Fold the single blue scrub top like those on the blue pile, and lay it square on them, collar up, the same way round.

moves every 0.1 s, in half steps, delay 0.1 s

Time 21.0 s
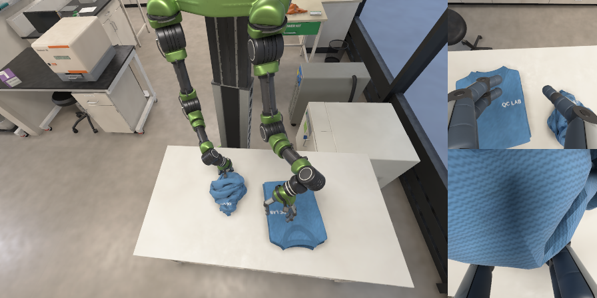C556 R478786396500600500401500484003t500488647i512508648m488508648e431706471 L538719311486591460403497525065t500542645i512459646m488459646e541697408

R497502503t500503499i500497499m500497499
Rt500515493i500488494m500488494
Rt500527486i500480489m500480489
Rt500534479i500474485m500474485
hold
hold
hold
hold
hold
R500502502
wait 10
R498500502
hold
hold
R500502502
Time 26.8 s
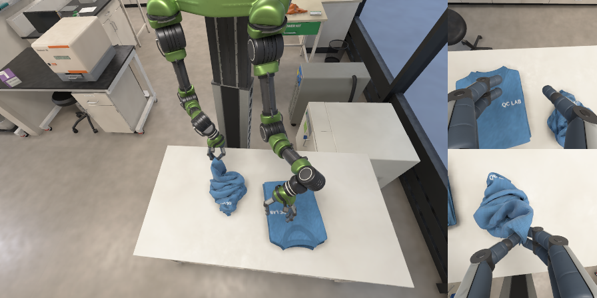C556 R468730391490595471401492509000t500489646i512506647m488506647e427708483 L538719311486591460403497525065t500542645i512459646m488459646e541697408

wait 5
R498496502
R495486495498502500500
R490470488494504501500
R484456480489506502500
R481444475485506501500
R478434471484508500500
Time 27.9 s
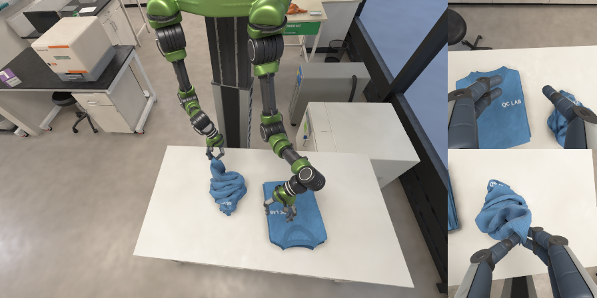C556 R467725388489594468401492511000t500489646i512506647m488506647e427708482 L538719311486591460403497525065t500542645i512459646m488459646e541697408

R474426468481510502500
R471416463479512504500
R470406461477512503500
R467396456473512502500
R465386453471514502500
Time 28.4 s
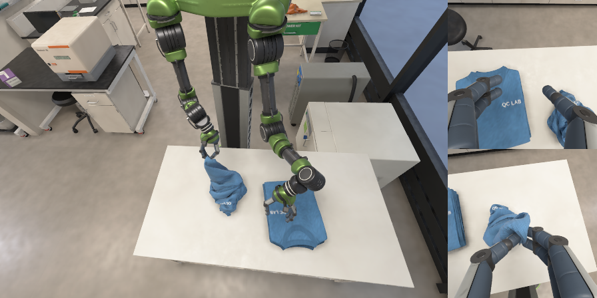C556 R461708380485588455402493519000t500489645i512506647m488506647e429707477 L538719311486591460403497525065t500542645i512459646m488459646e541697408

R464382451471512504500
R463380453472510504500
R463380453472506504500
R461378453472504504500
R461378453472504504500
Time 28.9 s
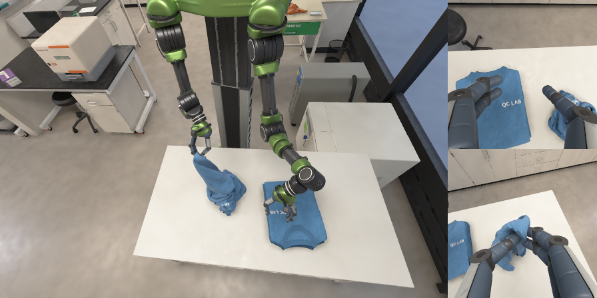C556 R454684369479577440404496528000t500490645i512506647m488506647e432705464 L538719311486591460403497525065t500542645i512459646m488459646e541697408

R463378455474504505500
R465378455474504507500
R464376457474504507500
R466374460472504506500
R467374464472504504500
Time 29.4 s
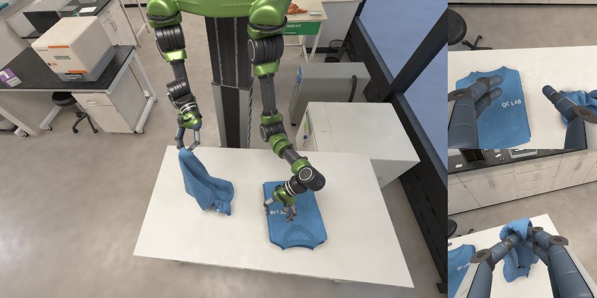C556 R446658358475564427405497531000t500490645i512506647m488506647e434698447 L538719311486591460403497525065t500542645i512459646m488459646e541697408

R468374466474504505500
R468374468476504505500
R470372469478502505500
R468370468480500506500
R470368471480500506500
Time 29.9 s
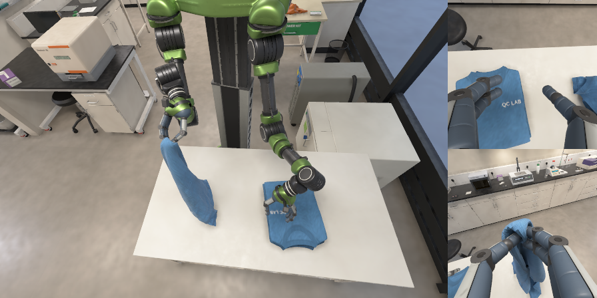C556 R440631350471550418406500533000t500490645i512506647m488506647e435687429 L538719311486591460403497525065t500542645i512459646m488459646e541697409

R469368473482500506500
R471366475482500506500
R476366480482500506500
R481366486480500506500
R487366493480500506500
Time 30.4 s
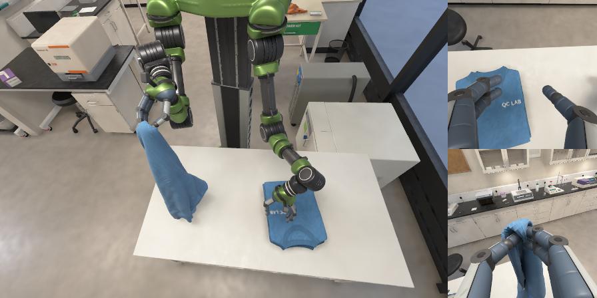C556 R434604344469538413406500533000t500490645i512506647m488506647e433669412 L538719311486591460403497525065t500542645i512459646m488459646e541697409

R492366498480500506500
R497366503480500508500
R499372506480500508500
R499378506482500506500
R499390506482500506500
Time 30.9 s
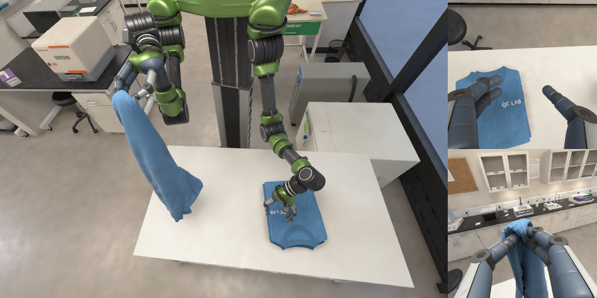C556 R433576342468524409406500533000t500490645i512506647m488506647e434650401 L538719311486591460403497525065t500542645i512459646m488459646e541697409

R497400505485500505500
R499412506485500505500
R497420505487500503500
R499432504489500504500
R497442505491500502500
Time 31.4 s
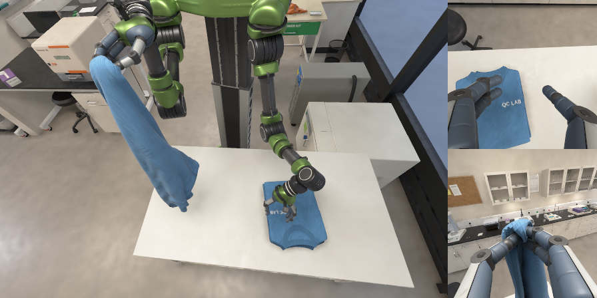C556 R433556342467514407406500533000t500490645i512506647m488506647e435635396 L538719311486591460403497525065t500542645i512459646m488459646e541697409

R499462504t500531481
hold
hold
R497498505
hold
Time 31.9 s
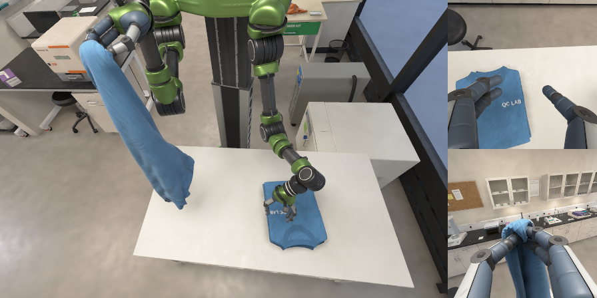C556 R433550342467511406406500533000t500490645i512506647m488506647e436629395 L538719311486591460403497525065t500542645i512459646m488459646e541697409

hold
hold
hold
R498498508
hold
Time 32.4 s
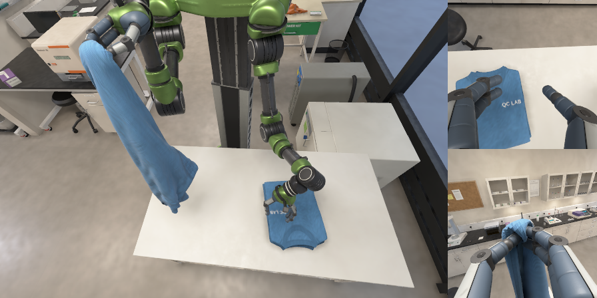C556 R433550342467511406406500533000t500490645i512506647m488506647e435629395 L538719311486591460403497525065t500542645i512459646m488459646e541697409

hold
hold
hold
hold
hold
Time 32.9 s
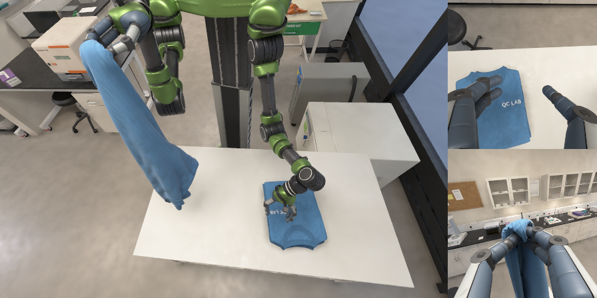C556 R433550343467511406406500533000t500490645i512506647m488506647e435629395 L538719311486591460403497525065t500542645i512459646m488459646e541697409

E493494
E470475
E438448
E410424
E400415
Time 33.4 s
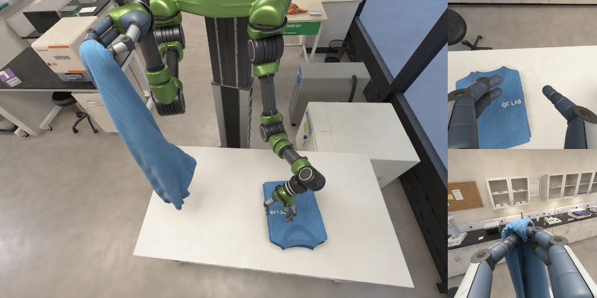C556 R433550343467511406406500533000t500490645i512506647m488506647e435629395 L538719311486591460403497525065t500542645i512459646m488459646e541697409

E413425
E443451
hold
hold
hold
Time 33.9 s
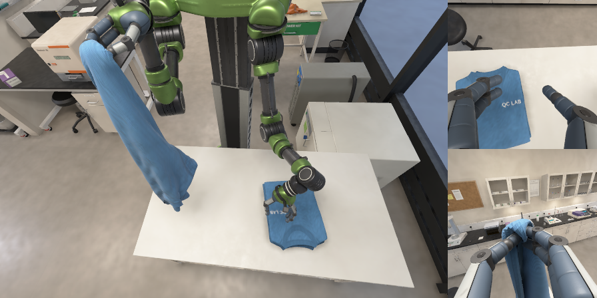C556 R433550343467511406406500533000t500490645i512506647m488506647e435629395 L538719311486591460403497525065t500542645i512459646m488459646e541697409

hold
hold
hold
hold
hold
hold
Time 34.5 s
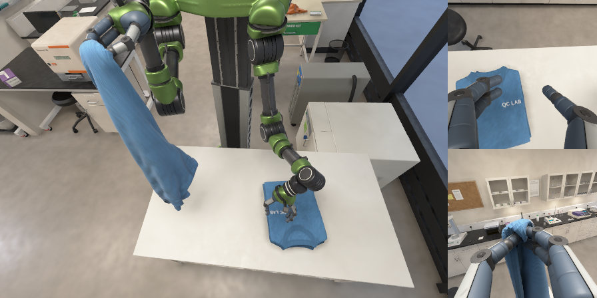C556 R433550343467511406406500533000t500490645i512506647m488506647e435629395 L538719311486591460403497525065t500542645i512459646m488459646e541697409

hold
hold
hold
hold
hold
hold
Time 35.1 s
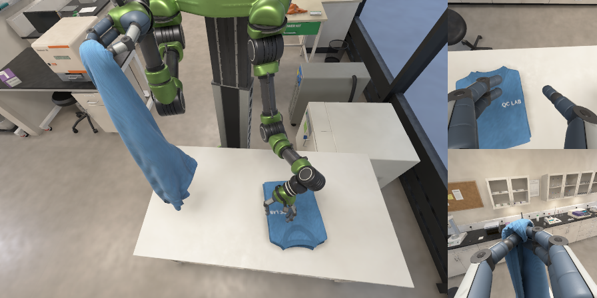C556 R433550343467511406406500533000t500490645i512506647m488506647e435629395 L538719311486591460403497525065t500542645i512459646m488459646e541697409

hold
hold
hold
R497498505498496501500 L493492504497504503500t500505500i500495500m500495500
R500498506498494501500 L485488506493508506500t500507500i500493500m500493500
R498498507498490501500 L478480509488512510500
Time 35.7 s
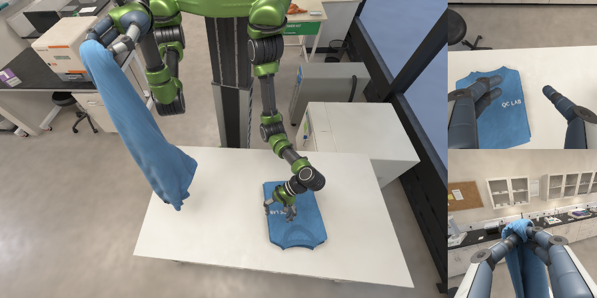C556 R433550343467511406406500533000t500490645i512506647m488506647e435629395 L538719311486590460403496526067t500543645i512458646m488458646e541697409

R500498508498488501500 L472476510485514513500
R500498508498484501500 L467470514482516516500
R500498508498482501500 L463466515480518518500
R502498506498480499500 L459460518477522519500
R502498508496478499500 L456454521473524522500
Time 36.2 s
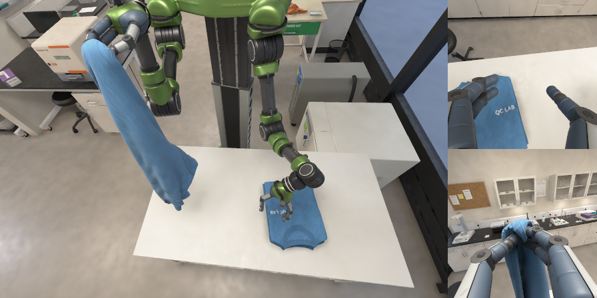C556 R434550343476510403403500524000t500490645i512506647m488505647e430630395 L532714313473584453407491536079t500549645i512453646m488453646e541698411

R502498508496476499500 L455450524471524523500
R502498508496476501500 L456446527471524523500
R502498508498476501500 L457442529469524524500
R502498508498476501500 L458440533469524524500
R502498508498474499500 L460438535469522524500
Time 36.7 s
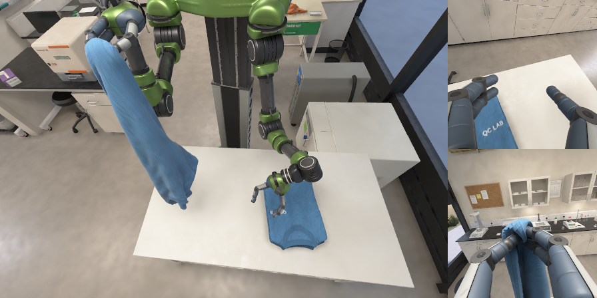C556 R435550344492508401400500508000t500490645i512506647m488505647e422631395 L523704317452567444417486554079t500549645i512453646m488453646e540700416

R502498508496474499500 L463438538469522524500
R502498508496476499500 L466438539469520524500
R502498508496476501500 L469436543467520524500
R502498508498476501500 L471434544467520524500
R502498508498476501500 L472432548467520524500
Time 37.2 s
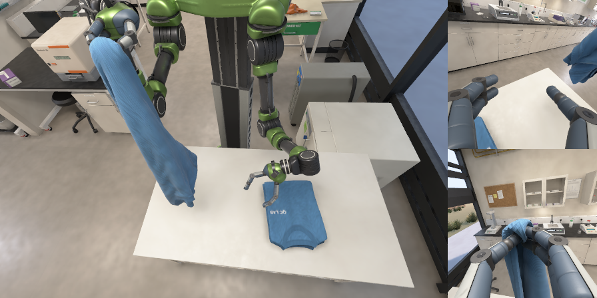C556 R436550344510506401400500490000t500490645i512506647m488505647e413632396 L515691324434544440429487569079t500549645i512453646m488453646e540702421

R502498508498476499500 L475430551467520524500
R504498507496476499500 L478432552467520524500
R502498508496476499500 L482436551469518524500
R502500508498478499500 L485440548471516523500
R502500506498482499500 L488448545475512520500
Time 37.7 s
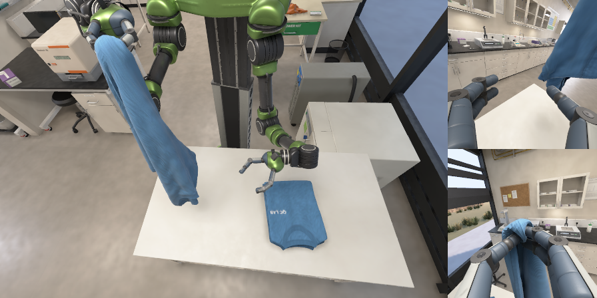C556 R438550345527504404404500473000t500490645i512506647m488505646e407633397 L510676334420518443441493580079t500549645i512453646m488453646e539704426

R502498506498484501500 L491454542478510517500
R502498506498486501500 L494460537481510514500
R500498506498488501500 L494468531485508513500
R499498504 L495478520
L497488511495502504500
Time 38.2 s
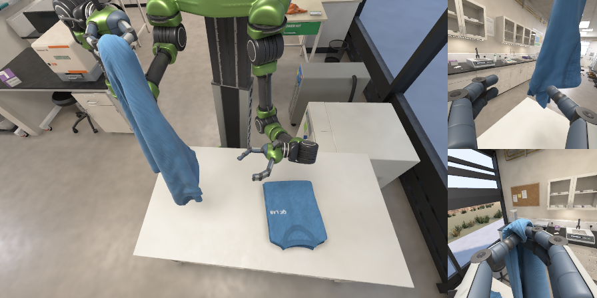C556 R439550346538503407407500462000t500490645i512506647m488505646e403634398 L508666342415499448448499585079t500549645i512453646m488453646e538705429

hold
hold
hold
hold
hold
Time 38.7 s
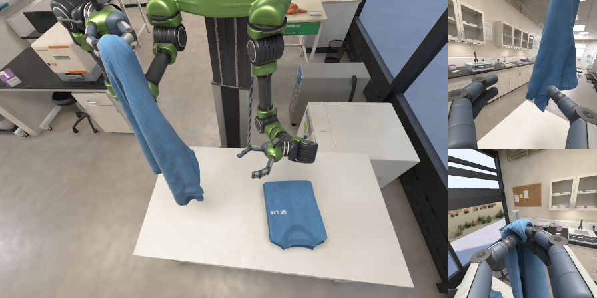C556 R439550345539503408408500461000t500490645i512506647m488505646e402634398 L507665343414497449449500586079t500549645i512453646m488453646e538705429

hold
hold
hold
hold
hold
hold
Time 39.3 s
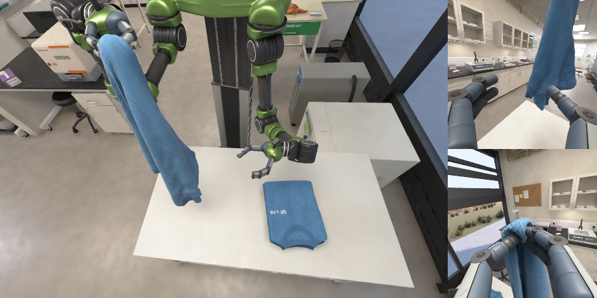C556 R439550346539503408408500461000t500490645i512506647m488505646e403634398 L507665343414497449449500586079t500549645i512453646m488453646e538705429

hold
hold
hold
hold
hold
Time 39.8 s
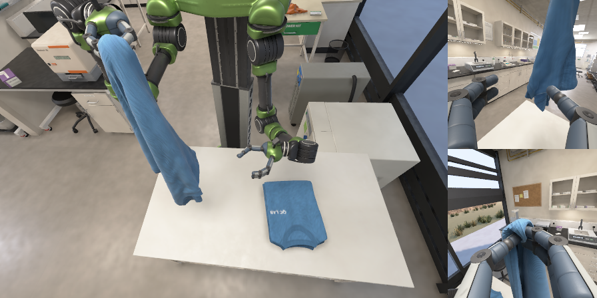C556 R439550346539503408408500461000t500490645i512506647m488505646e403634398 L507665343414497449449500586079t500549645i512453646m488453646e538705429

hold
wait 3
L498508507494500500500t500494500i500505500m500505500
L497518511488498501500
L494530516480498502500t500494500i500505500m500505500
L493536519475496501500t500495500i500505500m500505500
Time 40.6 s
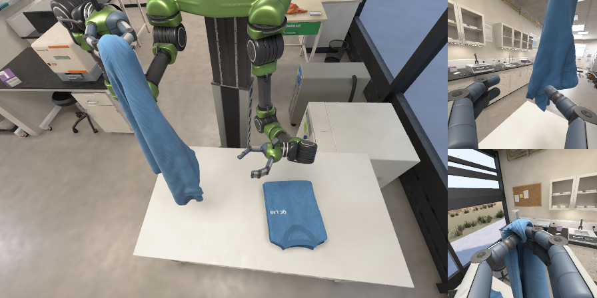C556 R439550345539503408408500461000t500490645i512506647m488505646e403634398 L507667343414494449448503586070t500544645i512456646m488456646e537705430

L492544521469494501500t500496500i500505500m500505500
L488548522465494502500t500492500i500506500m500506500
L486554525461494501500t500498500i500502500m500502500
L483556526459494502500t500492500i500506500m500506500
L481556527454492501500t500502500i500500501m500500501
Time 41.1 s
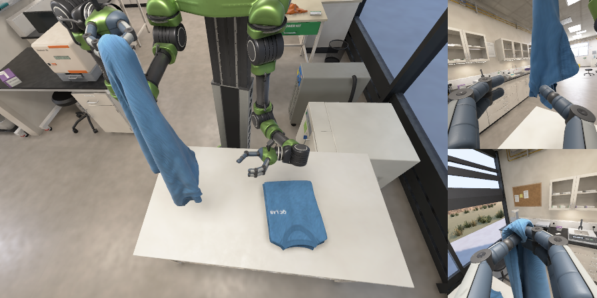C556 R439550346539503408408500461000t500490645i512506647m488505646e403634398 L505676347417481448445523580057t500537645i512462646m488462646e534707439

L478554525454492501500i500499500m500499500
L476550524452492501500
L473546522452492501500
L471542523452492501500
L471538521454492501500
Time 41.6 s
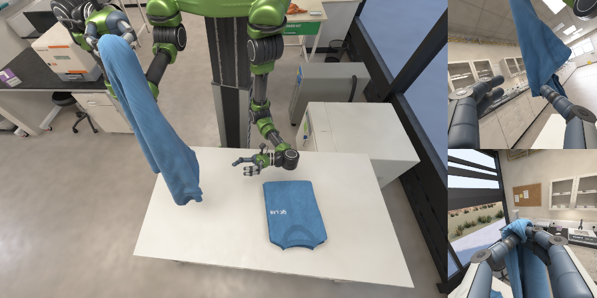C556 R439550346539503408408500461000t500490645i512506647m488505646e403634398 L500687352420463453440547565059t500539645i512462646m488462646e530708448

L468530520454492501500
L468524518454492501500
L465518516455488503500
L465514515457484504500
L461510516459480508500
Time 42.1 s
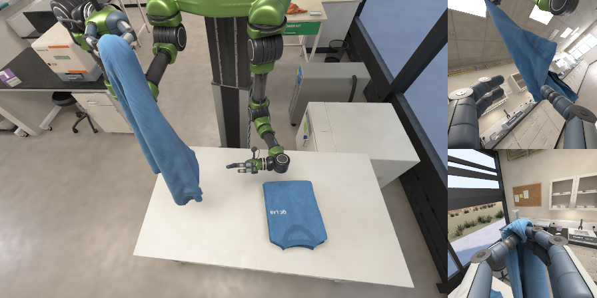C556 R439550346539503408408500461000t500490645i512506647m488505646e403634398 L494693355424447463436564542059t500539645i512462646m488462646e529708453

L459508516459478510500
L456508515462476511500
L454508513462476511500
L451506512462476511500
L450506513462476511500
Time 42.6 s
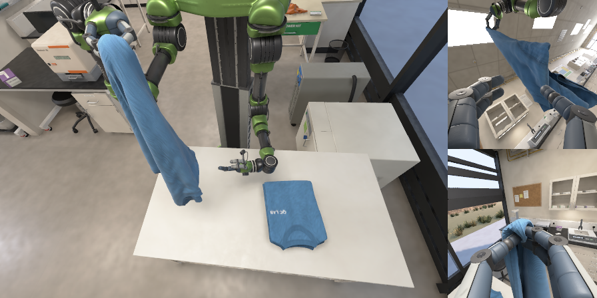C556 R438550346539503408408500461000t500490645i512506647m488505646e403634398 L485694358434432469426566512059t500539645i512462646m488462646e529708458

L449506511465476510500
L451504510469478509500
L457502509473480508500
L462502507474484505500
L468502505478486504500
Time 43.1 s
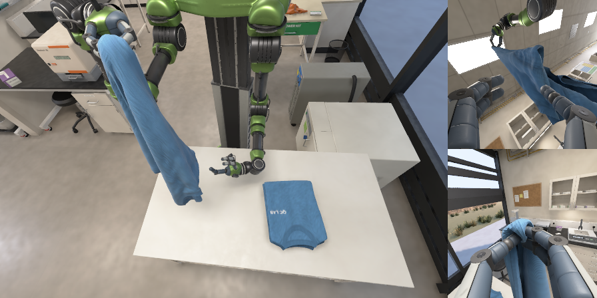C556 R438550346539503408408500461000t500490645i512506647m488505646e403634398 L475695360444421477422560484059t500539645i512462646m488462646e530708459

L474500503483490505500
L482498503488494503500
hold
hold
hold
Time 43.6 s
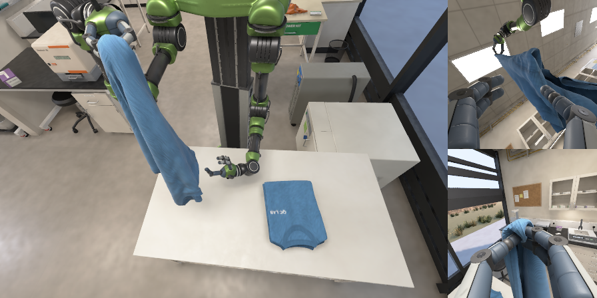C556 R438550346539503408408500461000t500490645i512506647m488505646e403634398 L471695360447417482421556474059t500539645i512462646m488462646e531708457

hold
hold
R501498504 L501500504
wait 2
L490496501499498504500t500503500i500497500m500497500
L477490499498498507500
L462480497495498512500t500503500
L453472497494500514500
L453466495494500516500
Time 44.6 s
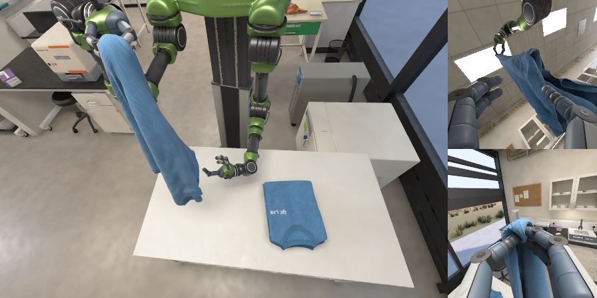C556 R439550346539503408408500461000t500490645i512506647m488505646e403634398 L468694360450415483420553473064t500541645i512460646m488460646e530708455

L455464495494500516500
L461460495494500516500
L467456495496500514500
L472452496497500511500
L476448495498500507500
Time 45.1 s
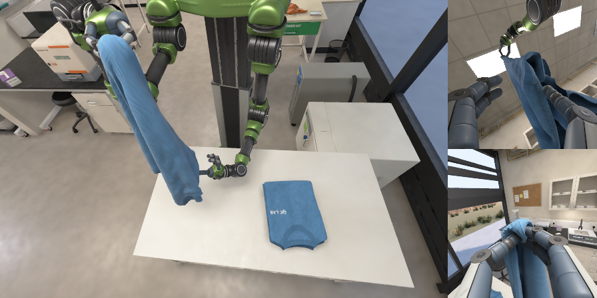C556 R438550346539503408408500461000t500490645i512506647m488505646e403634398 L459687358460409486414542471065t500542645i512460646m488460646e528708449

L482452495498500507500
L487458498
L494472500
hold
hold
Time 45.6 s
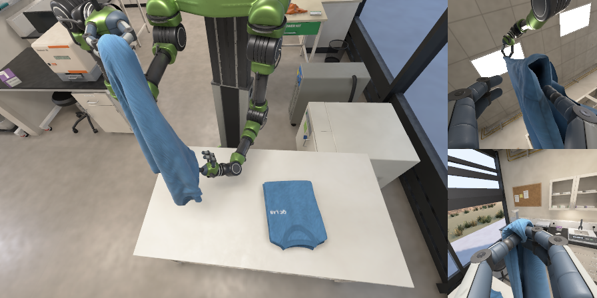C556 R438550346539503408408500461000t500490645i512506647m488505646e403634398 L455677357464407487412538470065t500542645i512460646m488460646e527708447

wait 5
Lt500499500i500501500m500501500
Lt500495500i500505500m500505500
L499498502
Lt500495500i500505500m500505500
Lt500495500i500505500m500505500
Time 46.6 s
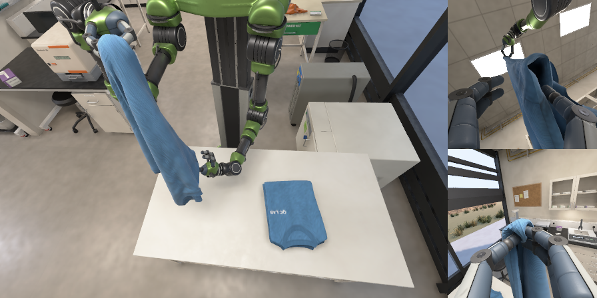C556 R438550346539503408408500461000t500490645i512506647m488505646e403634398 L455677357464407487412538470058t500538645i512463646m488463646e527708447

Lt500495500i500505500m500505500
Lt500495500i500505500m500505500
Lt500495500i500505500m500505500
Lt500495500i500505500m500505500
Lt500495500i500505500m500505500
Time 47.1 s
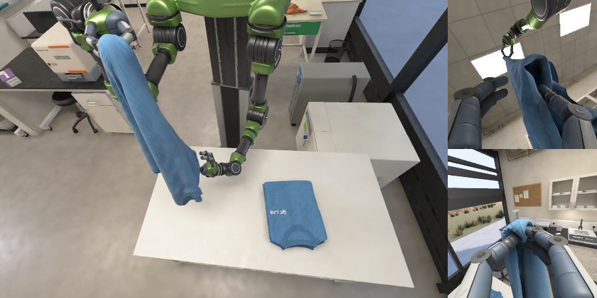C556 R438550346539503408408500461000t500490645i512506647m488505646e403634398 L455677357464407487412538470044t500531645i512470647m488470647e527708447

Lt500495500i500505500m500505500
Lt500495500i500505500m500505500
Lt500495500i500505500m500505500
Lt500495500i500505500m500505500
Lt500495500i500505500m500505500
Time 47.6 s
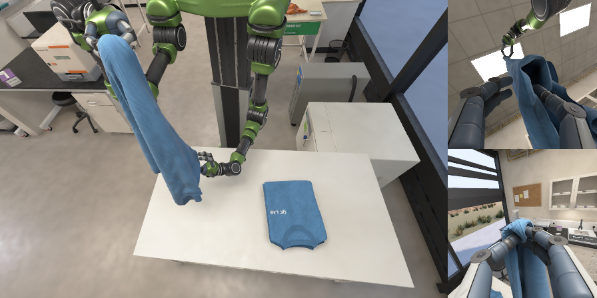C556 R438550346539503408408500461000t500490645i512506647m488505646e403634398 L455677357464407487412538470029t500524645i512477647m488477647e527708447

Lt500496500i500505500m500505500
Lt500495500i500505500m500505500
Lt500496500i500505500m500505500
Lt500496500i500505500m500505500
Lt500495500i500505500m500505500
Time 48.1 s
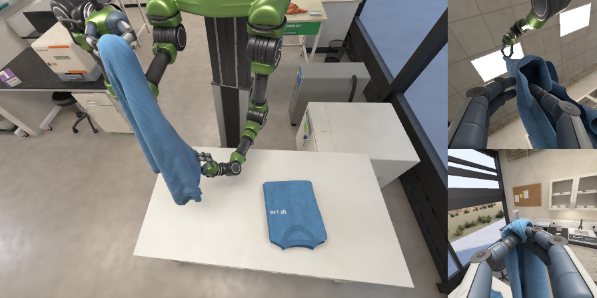C556 R438550346539503408408500461000t500490645i512506647m488505646e403634398 L455677357464407487412538470015t500517645i512484647m488484647e527708447

Li500505500m500505500
Lt500495500i500505500m500505500
Lt500495500i500505500m500505500
Lt500495500i500505500m500505500
Lt500495500i500505500m500505500
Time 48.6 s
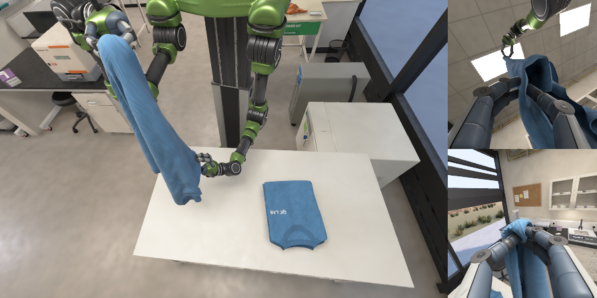C556 R438550346539503408408500461000t500490645i512506647m488505646e403634398 L455677357464407487412538470001t500510645i512491647m488491647e527708447

Lt500495500i500505500m500505500
Lt500494500i500506500m500506500
Lt500498499i500503499m500503499
Lt500484492i500513494m500513494
Lt500473484i500522488m500522488
Lt500467478i500527484m500527484
L501498502
hold
L499496502
hold
L499496502
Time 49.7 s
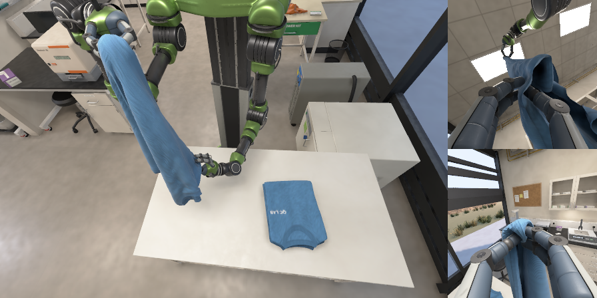C556 R438550346539503408408500461000t500490645i512506647m488505646e403634398 L455677357464407487412538470000t500505646i512496647m488496647e527708447

hold
L499496502
hold
hold
L501498502
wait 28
R493502506500500500500 L504498501502502499500
R484506509 L510496499508502500500
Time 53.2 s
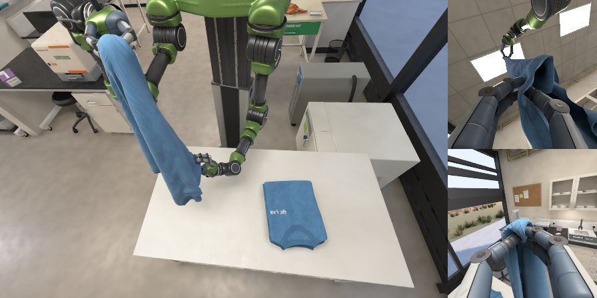C556 R438550346539503408408500461000t500490645i512506647m488505646e403634398 L454676357464407487412538470000t500505646i512496647m488496647e527708446

R474510512502502499500 L517496495512504499500
R468510513 L521494494516504497500
R463512515504502501500 L525494493518506497500
R460516514 L527494492522506498500
R454520515504502501500 L531492491524508497500
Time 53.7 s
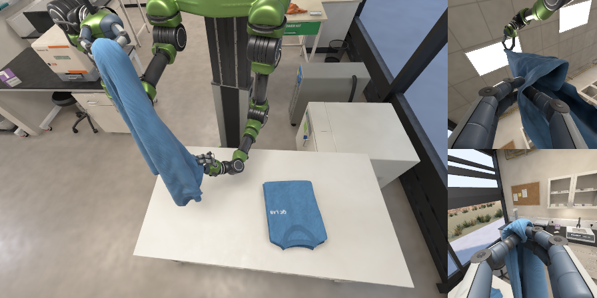C556 R433553347538505408408501462000t500490645i512506647m488505646e398635400 L458676355462410479412542477000t500505646i512496647m488496647e529708449

R453522516504502501500 L533490490526508497500
R447526518504502501500 L535488490528510496500
R443528519506502500500 L538486487532510497500
R439532520506502500500 L540484486534510496500
R437536520506502500500 L541480484536510496500
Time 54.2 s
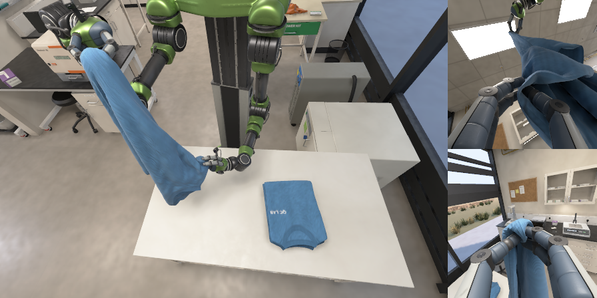C556 R422558350537508407407502463000t500490645i512506647m488505646e390639404 L465674352458417464412548492000t500505646i512496647m488497647e531708455

R437540519506502500500 L542478486538512495500
R439540518506502500500 L539476484538512495500
R441542517506502500500 L537476485538512495500
R443542519506502500500 L537474485538512495500
R445544518506504500500 L535472485538512495500
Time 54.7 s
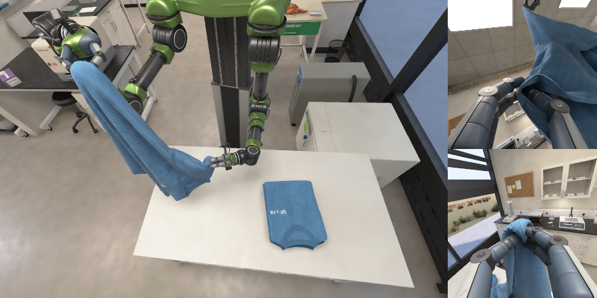C556 R408567354535513407406503465000t500490645i512506647m488505646e380644411 L473670348451431447415551513000t500505645i512496647m488497647e531707460

R447546518506504500500 L535472485538512495500
R450548515506504500500 L533472486538512495500
R452548514506502500500 L532472487538512495500
R454548513506502500500 L529470485540512495500
R454550515506502500500 L527468486540512495500
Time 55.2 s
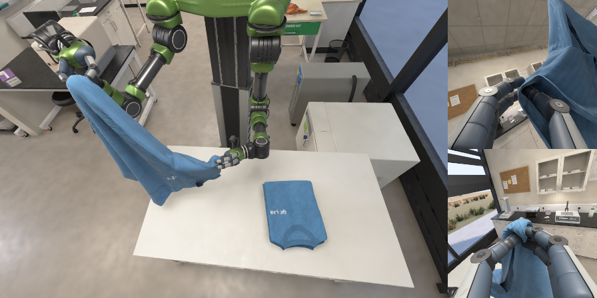C556 R397577356533517407406505467000t500490645i512506647m488505646e374652418 L479665344443450435419547534000t500505645i512496647m488497647e530708458

R456554515506502500500 L525466486538512495500
R456556513506502500500 L523466487538512495500
R458556512504502501500 L523464487538512495500
R458558512505502503500 L523460487538512493500
R460560512505502503500 L523458487538512493500
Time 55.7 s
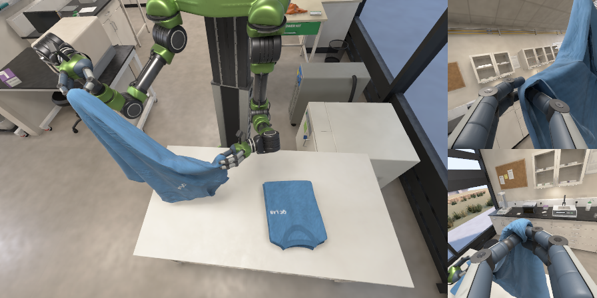C556 R387589359532521407405506469000t500490645i512506647m488505646e371659425 L484658341435472429425538553000t500505645i512496647m488497646e530708449

R460562514506502500500 L523454487538512493500
R462564511506502500500 L521454487540512495500
R462566511506502500500 L521452486540512495500
R464566511506502500500 L519450486540512495500
R466568512506502500500 L517448487538512495500
